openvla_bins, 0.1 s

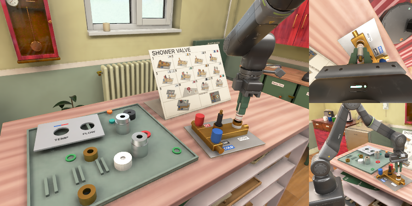R 311 23 672, -3 89 45, -7 44 -89, 16. Base. Camera 418, 3 -89 -45

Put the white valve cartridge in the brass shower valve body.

128 130 129 128 128 128 1 128 128 128
